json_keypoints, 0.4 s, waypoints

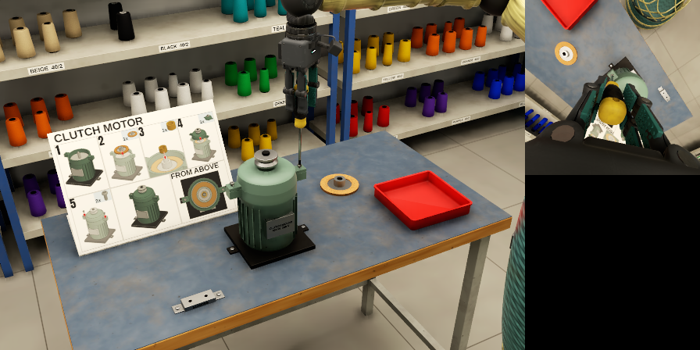R 727 -90 355, 0 -1 -100, -18 98 -1, 31. Base. Camera -16 837 882, 59 -63 -52, -74 -67 -3
{"arm": {"points": [727.0, -89.2, 475.0, 731.6, -115.0, 355.2, 722.6, -64.9, 354.8]}, "base": [0.0, 0.0, 0.000]}

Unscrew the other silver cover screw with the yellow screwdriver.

{"arm": {"points": [727.3, -90.2, 477.7, 729.1, -100.6, 357.8, 725.5, -80.9, 357.7]}, "base": [0.1, 0.0, 0.000]}
